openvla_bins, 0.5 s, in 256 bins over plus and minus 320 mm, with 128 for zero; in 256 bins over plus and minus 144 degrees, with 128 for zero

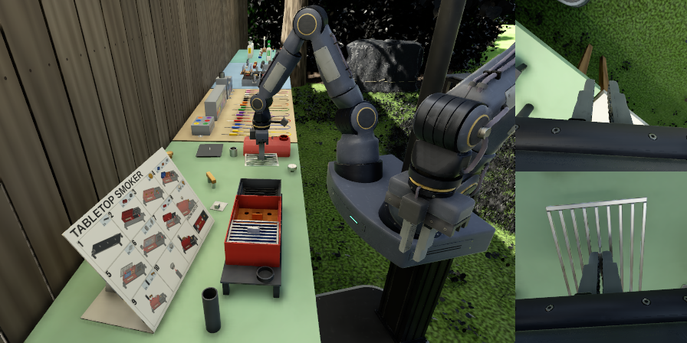R 16 -62 1290, 1 88 48, 3 48 -88, 3. L 260 130 542, 1 88 48, 55 40 -74, 16. Base. Camera 675, -1 -88 -48

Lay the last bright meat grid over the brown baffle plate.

125 137 69 128 130 129 0 128 128 128 128 128 128 36 128 128 128
